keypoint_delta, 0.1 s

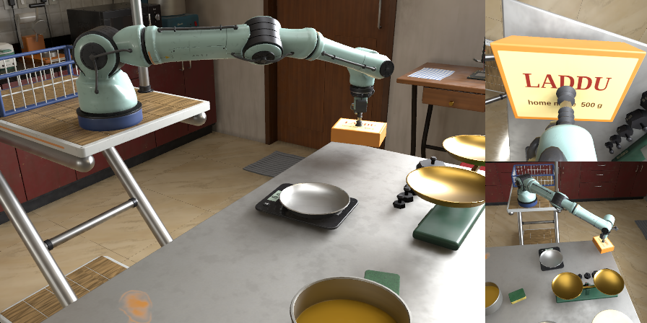R 348 516 1482, 0 100 0, 99 0 -14, 0. Camera 1390, -1 39 92, 100 3 0

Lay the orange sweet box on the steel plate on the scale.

R482471463500499501500499500
